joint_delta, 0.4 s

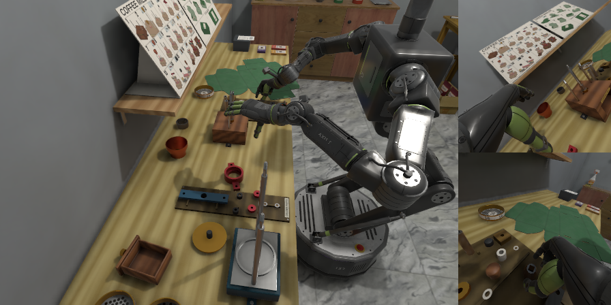R joints 52 48 -76 117 19 -101 143, 478 -248 46, 40 14 -91, 33 -94 0, 29, tips 15 16 124, 15 78 126, 6 43 74, -10 40 66, -22 39 59. L joints 45 69 -45 122 50 -37 31, 513 213 219, 44 -24 -87, -77 41 -50, 96, tips 15 12 123, 21 -106 124, 4 -106 125, -13 -107 122, -28 -104 102. Torso joints 356. Base. Camera 455 977 760, 11 -74 -66, -99 -14 0

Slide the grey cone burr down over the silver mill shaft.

R477493490475475526509499t500500500i500501500m500500500r500500500l500500500
